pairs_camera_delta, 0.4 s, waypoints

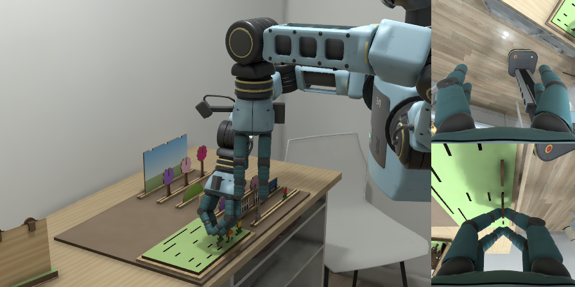R 2 198 1375, -19 98 -3, 85 15 -50, 0, tips 18 -7 130, 19 7 131, -19 5 130, -19 -5 130. L 61 53 975, 1 95 30, 11 -30 95, 112, tips 19 66 131, 19 -66 131, -19 -66 131, -19 66 131. Base. Camera 676, -1 -95 -30

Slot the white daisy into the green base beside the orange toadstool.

R: position x=-2 y=+6 z=+0 rotation rx=-0.6 ry=+0.3 rz=-0.9 grip=+1 thumb thumb_x=+0 thumb_y=+25 thumb_z=-16 index index_x=+0 index_y=-38 index_z=-31 middle middle_x=+0 middle_y=-34 middle_z=-27 ring ring_x=+0 ring_y=+34 ring_z=-27 | L: position x=+0 y=+0 z=+0 rotation rx=+0.0 ry=+0.0 rz=+0.1 | base forward=+0 left=+0 turn_left=+0.0
